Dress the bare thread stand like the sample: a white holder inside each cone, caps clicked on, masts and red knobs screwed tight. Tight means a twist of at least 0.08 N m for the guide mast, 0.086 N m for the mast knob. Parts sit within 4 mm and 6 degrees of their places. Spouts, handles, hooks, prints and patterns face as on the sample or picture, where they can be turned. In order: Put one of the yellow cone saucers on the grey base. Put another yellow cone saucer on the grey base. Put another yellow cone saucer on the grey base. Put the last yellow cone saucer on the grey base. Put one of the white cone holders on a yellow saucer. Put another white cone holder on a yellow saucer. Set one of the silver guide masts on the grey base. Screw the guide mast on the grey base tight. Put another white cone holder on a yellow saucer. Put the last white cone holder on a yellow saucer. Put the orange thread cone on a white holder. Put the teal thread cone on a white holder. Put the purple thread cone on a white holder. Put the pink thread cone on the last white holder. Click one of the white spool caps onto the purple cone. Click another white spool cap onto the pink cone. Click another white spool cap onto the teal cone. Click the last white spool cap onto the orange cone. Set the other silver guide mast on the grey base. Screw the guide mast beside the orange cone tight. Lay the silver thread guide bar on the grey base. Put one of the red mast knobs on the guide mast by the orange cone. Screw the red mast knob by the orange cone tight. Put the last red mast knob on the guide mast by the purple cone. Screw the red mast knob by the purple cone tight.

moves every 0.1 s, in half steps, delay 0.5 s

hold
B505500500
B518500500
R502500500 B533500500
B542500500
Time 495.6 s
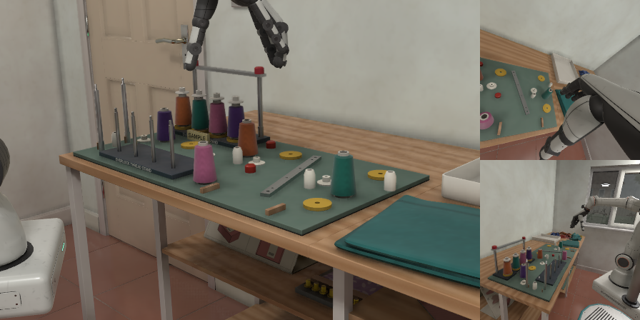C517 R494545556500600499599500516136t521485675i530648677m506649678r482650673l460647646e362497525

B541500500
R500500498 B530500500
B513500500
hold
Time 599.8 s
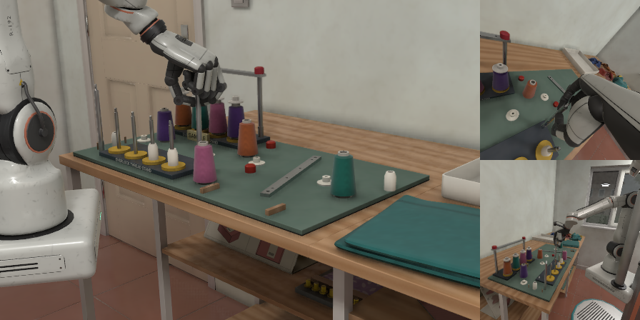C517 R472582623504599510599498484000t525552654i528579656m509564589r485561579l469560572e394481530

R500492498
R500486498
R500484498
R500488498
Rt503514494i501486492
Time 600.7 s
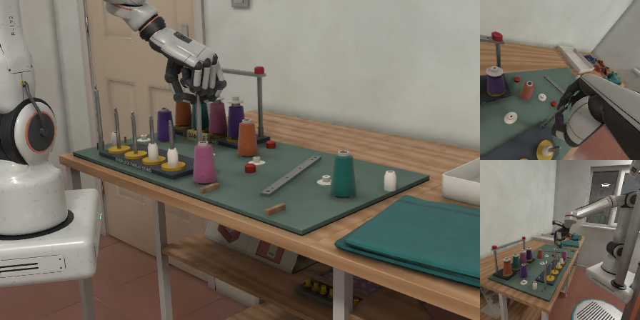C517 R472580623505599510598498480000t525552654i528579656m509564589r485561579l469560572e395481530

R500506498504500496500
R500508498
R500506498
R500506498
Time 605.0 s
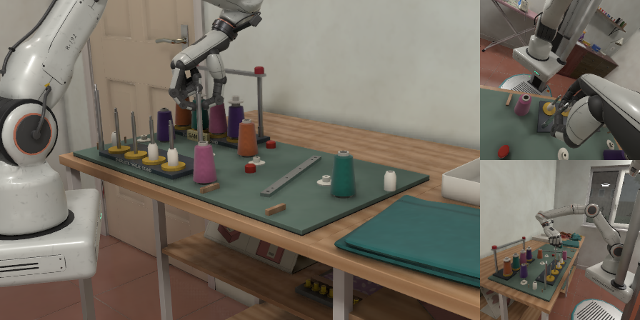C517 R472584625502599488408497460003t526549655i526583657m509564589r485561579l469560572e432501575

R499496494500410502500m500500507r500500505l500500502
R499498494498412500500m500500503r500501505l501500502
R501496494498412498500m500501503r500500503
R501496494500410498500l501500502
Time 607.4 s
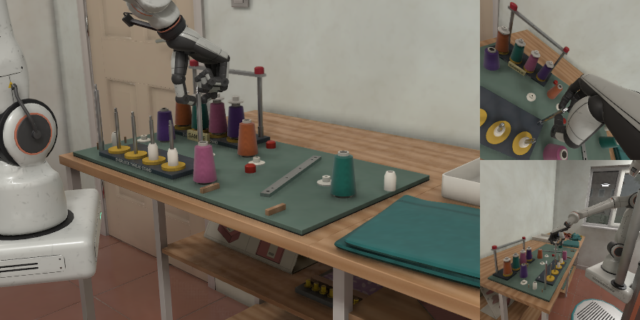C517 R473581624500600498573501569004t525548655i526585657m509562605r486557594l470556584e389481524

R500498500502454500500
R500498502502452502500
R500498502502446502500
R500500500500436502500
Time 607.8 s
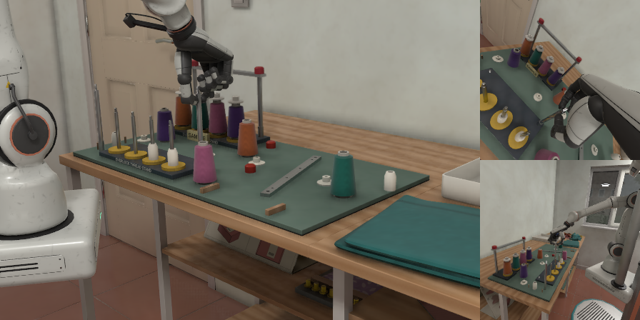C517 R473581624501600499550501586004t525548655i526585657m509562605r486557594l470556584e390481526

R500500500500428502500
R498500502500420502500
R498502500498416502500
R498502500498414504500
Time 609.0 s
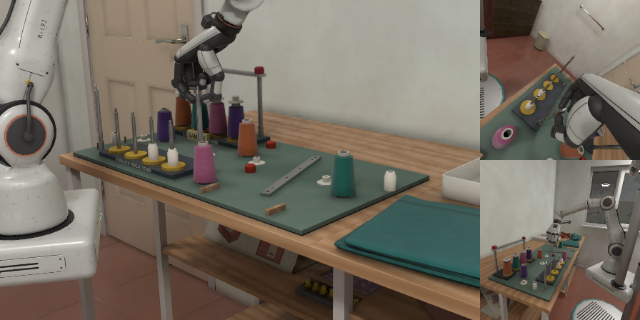C517 R472580626501600501418500557004t525548655i526585657m509562605r486557594l470556584e422487551

hold
hold
Rt500503500i500497500
R498498498500502500500t500505500i500495500
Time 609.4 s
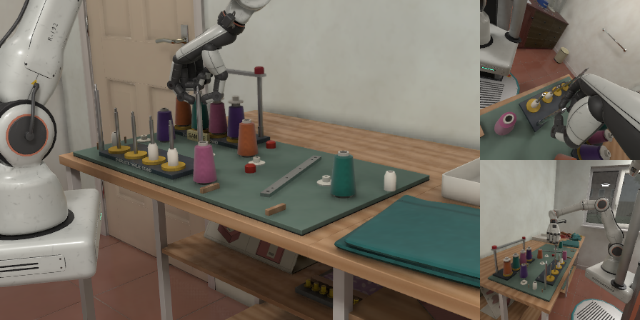C517 R472581626500600500406500534004t525548655i526585657m509562605r486557594l470556584e427491557

R498498498500506500500i500495500
R498498498500516502500t500500499i500499499
R500498496500546500500t500503498i500498498m500500498r500501498l500500498
R500498496500576500500t501506496i501495496m500500495r500500496l501500496
R501496494500594498500t501507497i501494497r500500496l501501496
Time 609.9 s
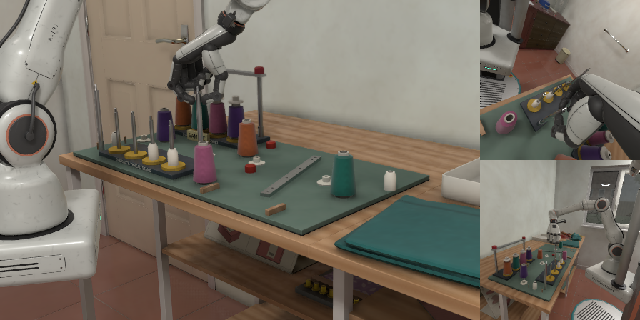C517 R472581626501600500406501533002t525549655i526584657m509562605r486557594l470556584e427491557

R501496494502600498500t502508497i501494497m500500495r500500496l501501496
R499496494502596496500i501494498m500500496r500500496l501501497
R499496494502588496500m500500496r500501496l501501497
R498496496502580496500m500500496r500501496l500501497
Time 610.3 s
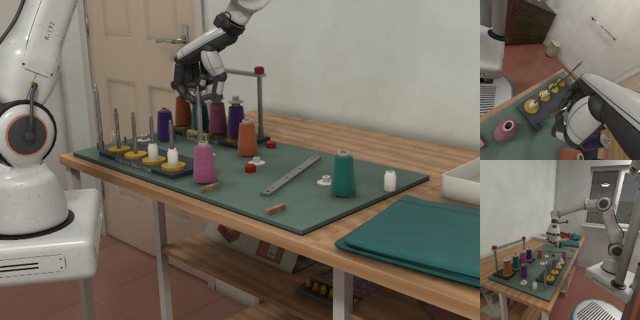C517 R472581626500600499416501555000t524551654i526581656m509562604r486557592l470556583e425489554

R498496496504568496500m500500496r500501496l500501497
R496496496502558496500m500500496r500501496l500501497
R496496496500552496500m500501496r499501497l500501497
R498496496500550496500
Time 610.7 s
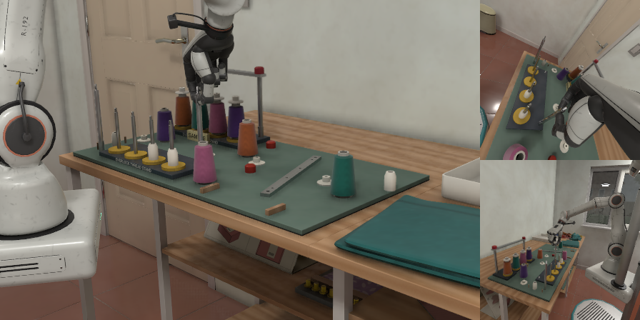C517 R473581625499600498473502596000t524551654i526580656m509562597r486557587l470557578e410483542

R498496498500544496500m500501498r499502498l500501499
R496496498500540496500
R496496498500538498500
R498498498500536498500
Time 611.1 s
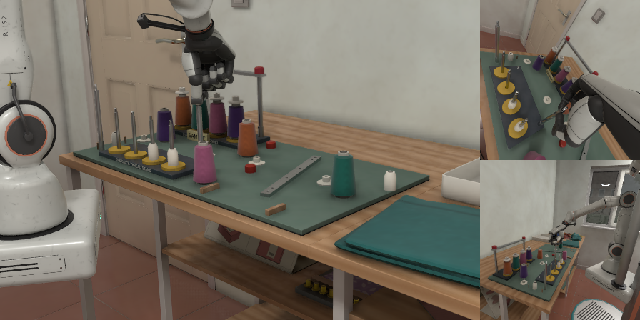C517 R473581624499600499522501598000t524551654i526580656m510562592r486558582l470558574e397481532

R498498498498536498500
R496496498498538498500
R496496500500540498500
R498498500500540498500
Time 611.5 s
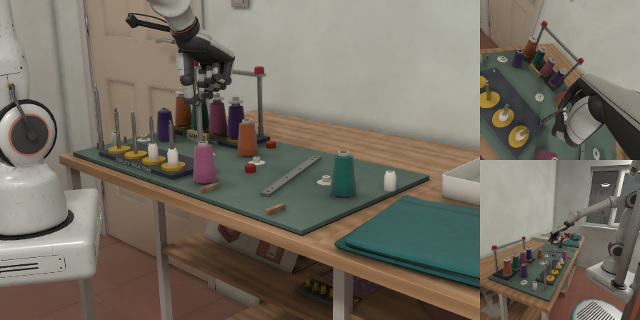C517 R473581624499600500552501585000t524552654i526580656m510564589r485560580l469560572e390481527

R498498498498540498500
R498496498498538498500
R498498500498542498500
R498498500498556500500
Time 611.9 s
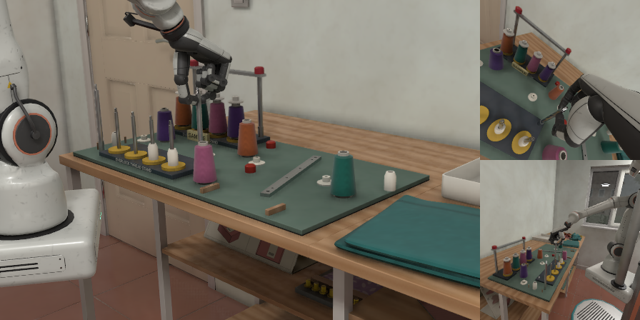C517 R473581624499600500574501567000t524552654i526580656m510564589r485560580l469560572e389481524

R496496500498570500500
R496498500498580498500
R496498500498592498500
R496498500498600500500
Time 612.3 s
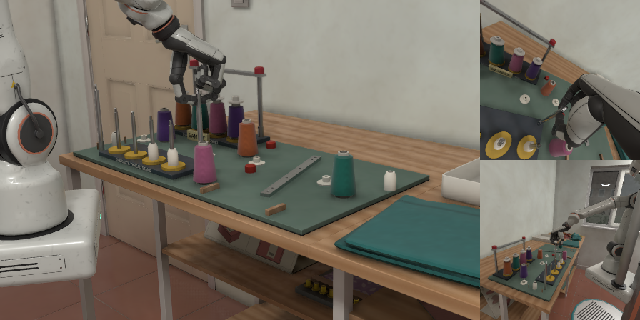C517 R472581623500600500591500542000t524552654i526580656m510564589r485560580l469560572e390481524

R496498502496604502500
R496498502496606502500
R498498502498608502500
R498498502498606502500
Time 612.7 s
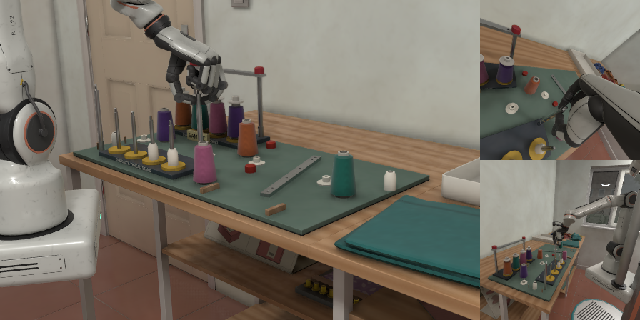C517 R472581623500600501599500489000t524552654i526580656m510564589r485560580l469560572e395481532

R498498502498608502500
R500498502500608502500
R500498502500608502500
R500498502500608502500
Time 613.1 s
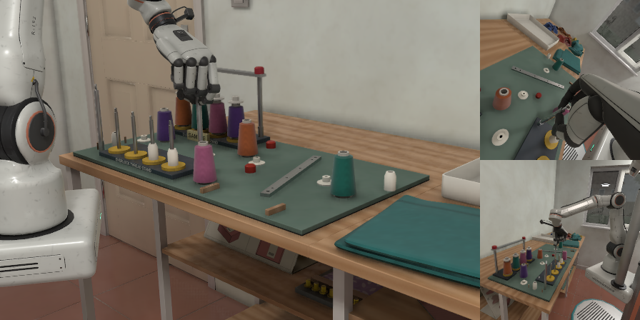C517 R471581624501600500562500422000t524552654i526580656m510564589r485560580l469560572e405484553

R502498502502608502500
R502498500502606502500
R502498498502598502500
R502498498502590500500
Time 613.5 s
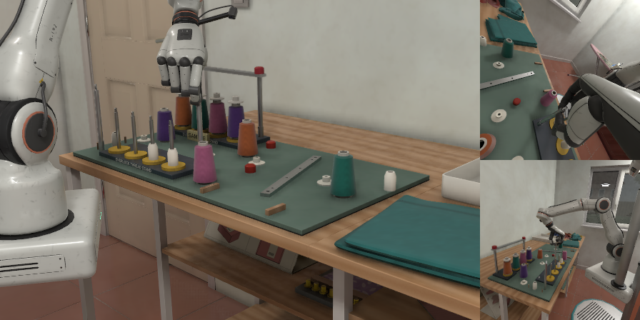C517 R471581625501600500486500401000t524551654i526580656m510564589r485560580l469560572e416493570

R500496498504560500500t503508497i501495498r500501499
hold
R498496496504504500500
hold
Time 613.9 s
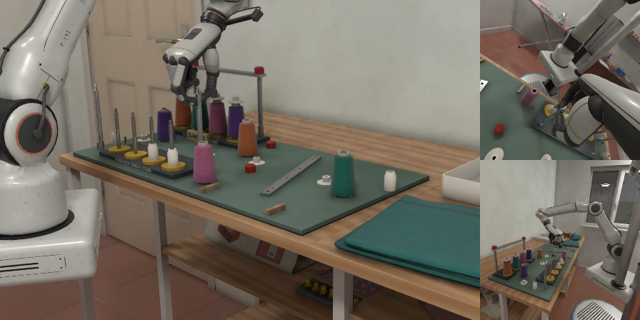C517 R471581626501600498419500441000t524551654i526580656m510564589r485560580l469560572e428498573

Rt503507497i501496498
R498498496t501503499i500498499
Rt500499500i500501500
R498498496500496500500
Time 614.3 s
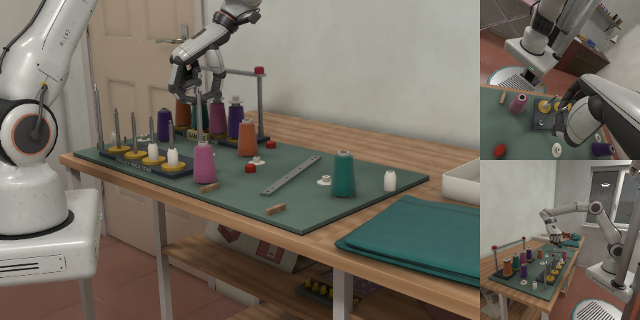C517 R471581626500600499404500472000t524551654i526580656m510564589r486561580l469560572e431497568

R498498496500490500500t500498500i500502500
R496498496500462500500t501498500i500502500
R496498496500430498500i500502500
R494498497500408498500t501498500
R494498495500396500500t500499500i500501500m500500501r500500501l500500501
R497498494498392500500t499500500i500502500m500499507r500497504l500500504
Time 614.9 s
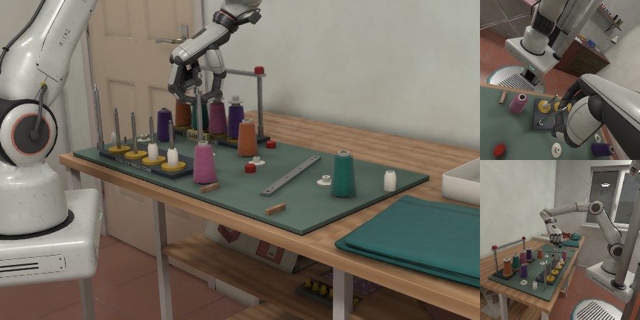C517 R471581626500600499405499470002t524550655i526581656m510564589r486561580l469560572e431497568

R499496494496392498500i499501500m499499508r500497508l501497507
R499496494498394498500t500501500i499501500m499500509r500499506l502495506
R501496494498392498500m500500508r500499503l501498506
R501496494498390498500m500499507r500500503l501499505
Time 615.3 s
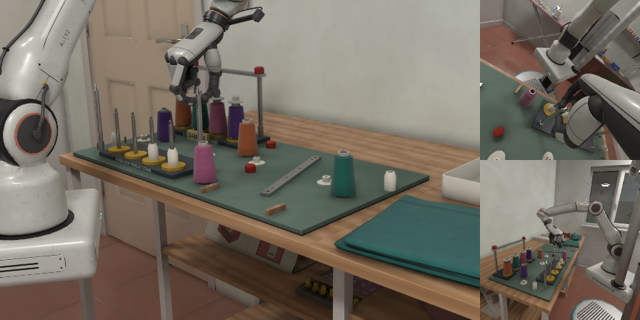C517 R471581625500600501427501432005t525548654i526583656m510564589r486561580l469560572e427498572

R500496496500392498500l500500503
R502496496500394498500r500500503l501500502
R502496496500392498500r500500503
R502498498502394498500r500500503
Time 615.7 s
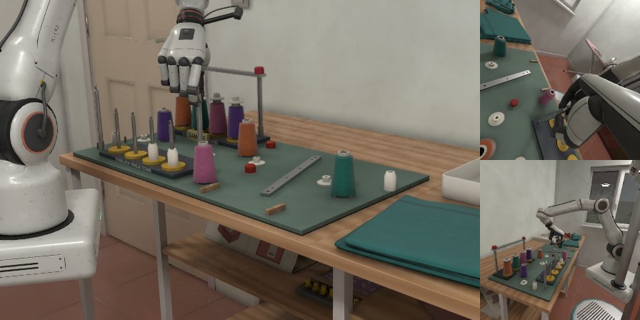C517 R471581624499600500498500400005t524548655i525585657m509562598r486558587l469556579e417492570

R502498498502396498500
R502496498502404498500
R502496498504418498500m500501501r500500501
R502496500504428498500
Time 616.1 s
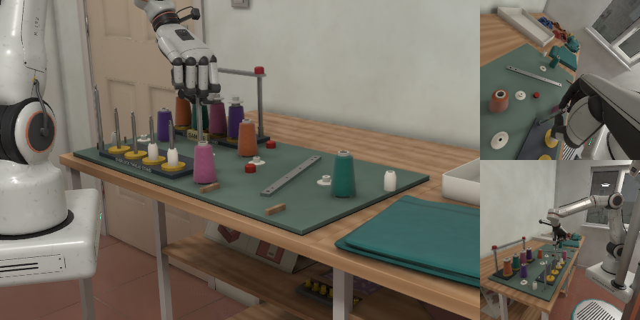C517 R472581623499600499572500430004t524548655i525586657m509561604r486557590l470555583e405484553

R500496500504438498500
R500496498504450500500
R502496498504458500500
R502498498502460500500
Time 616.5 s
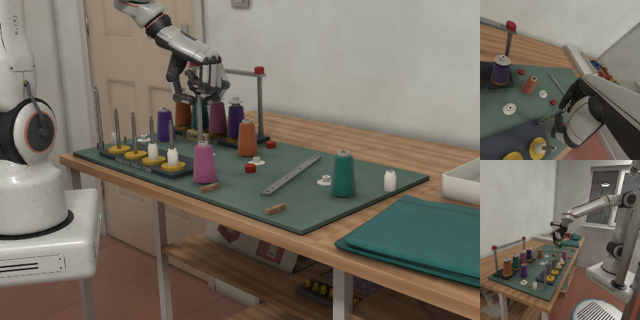C517 R472581623499600498600501500004t524548655i525586657m509561604r486557593l470556584e396481533

R502498500502460500500
R502496500504462500500
R502496498504462500500
R502498498502462500500
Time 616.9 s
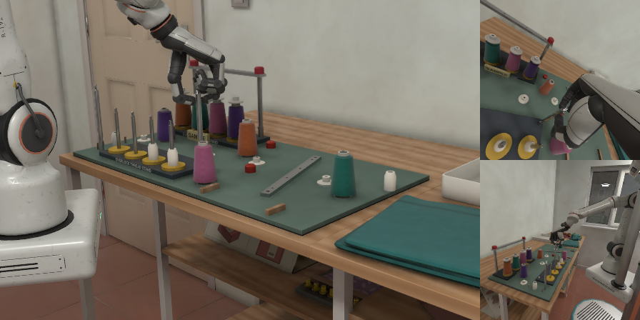C517 R472581624500600498589501545005t524548655i525586657m509562605r486557593l470556584e391481524

R502498500502464500500
R502498502502464500500
R502498500502462502500
R502498500502460502500
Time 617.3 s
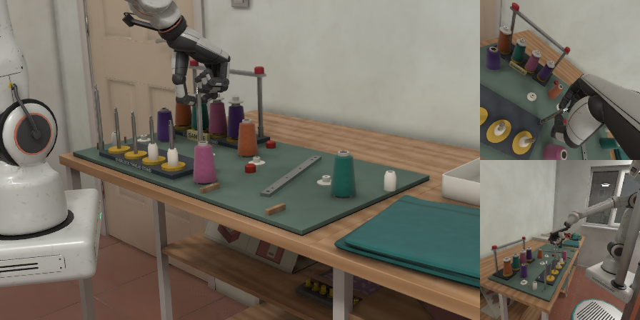C517 R473581624500600498572501570005t524548655i525586657m509562605r486557593l470556584e389481524

R500498500502454502500
R500498500502450502500
R502498502502448502500
R500498502500442502500
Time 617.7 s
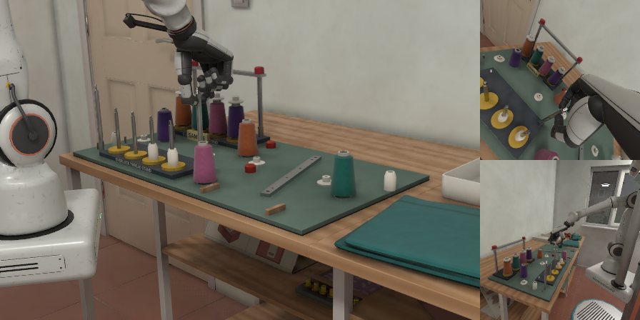C517 R473581624501600499549501587005t524548655i525586657m509562605r486557593l470556584e390481526

R498500500500430502500
R498500500500420502500
R498500500500412504500
R498500500498402504500
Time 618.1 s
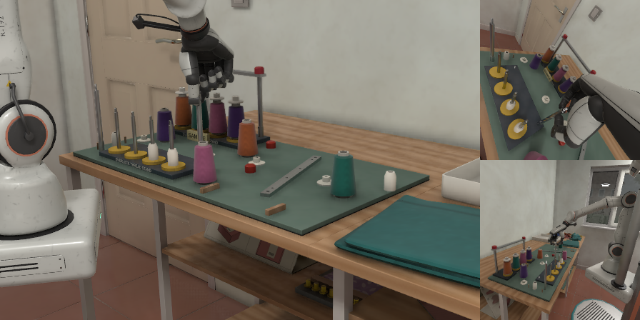C517 R473581625501600499517501599005t524548655i525586657m509562605r486557593l470556584e395481532

R498500500498398504500
R496500500498398504500
R496500500496426504500
R498500500496468504500
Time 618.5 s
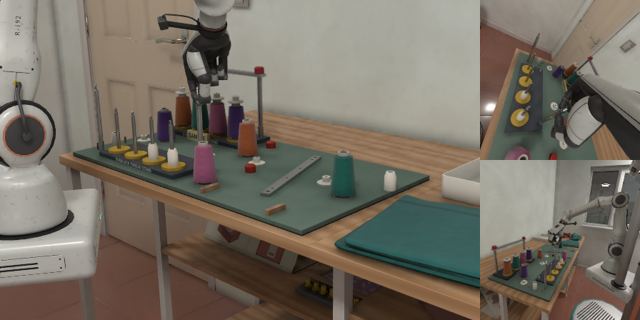C517 R473581625502600500466501594005t524548655i525586657m509562605r486557593l470556584e408482540

hold
hold
R498500498498500500500
hold
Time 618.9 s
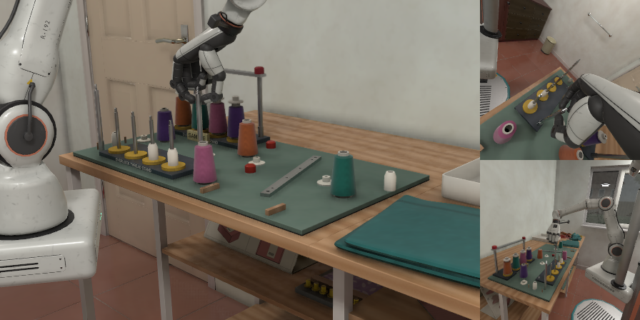C517 R472580626501600501411501545005t524548655i525586657m509562605r486557593l470556584e424489554

Rt500503500i500497500
R498498496500502500500t500505500i501495500
R498498496500504500500t500501500i501495500
R498498498500508500500t500500499i500499499
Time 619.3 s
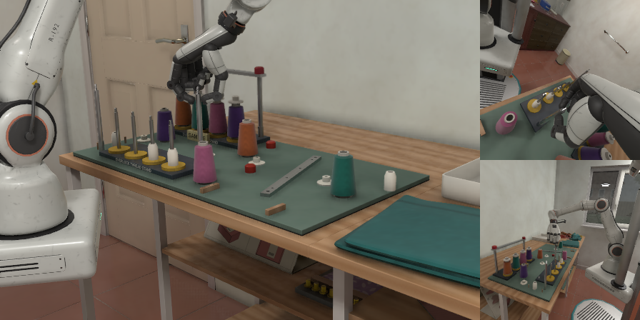C517 R472581626500600500405500532005t524548655i525586657m509562605r486557593l470556584e427491557

R498498498500518500500t501503498i500498498m500500498r500500498l500500498
R500498496500548500500t501507497i501496497m500499495r500500496l500500496
R502498496500578498500t501508497i501495497r500500496l501500496
R500496496502596498500t501508497i501494497m500500495r500500496l501501496
